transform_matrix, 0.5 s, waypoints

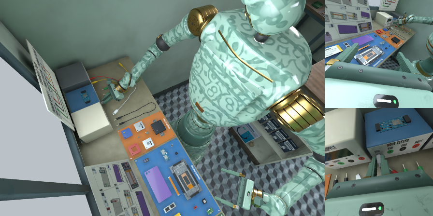R 516 -380 47, 83 -7 -55, -8 -100 0, 12. L 261 330 177, 54 -79 -29, -82 -58 3, 110. Base. Camera 536 182 961, -29 -34 -90, -84 54 7
right matrix: 0.549 -0.081 0.832 0.516 -0.041 -0.997 -0.071 -0.380 0.835 0.005 -0.550 0.047; gripper: 0.012
left matrix: 0.193 -0.817 0.543 0.261 -0.221 -0.576 -0.787 0.330 0.956 0.032 -0.292 0.177; gripper: 0.110
base: 0.000 0.000 0.000

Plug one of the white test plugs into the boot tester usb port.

right matrix: 0.537 -0.083 0.839 0.529 -0.041 -0.997 -0.072 -0.381 0.843 0.004 -0.539 0.047; gripper: 0.000
left matrix: 0.195 -0.817 0.543 0.263 -0.221 -0.576 -0.787 0.330 0.955 0.034 -0.293 0.176
